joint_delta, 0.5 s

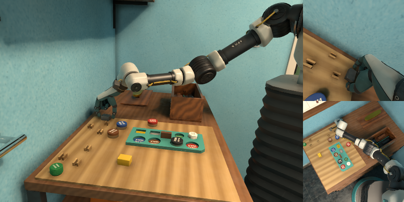R joints 30 40 50 11 -57 42, 475 -671 30, 0 1 -100, 52 -85 -1, 34, tips 15 13 124, 15 81 125, 6 44 74, -10 40 66, -21 39 60. Torso joints 385. Base. Camera 952 58 395, -69 -65 -32, -70 71 5

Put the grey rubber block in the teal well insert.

R500500500499500500492t500505500i500494500m500500500r500500500l500500500 B500500500
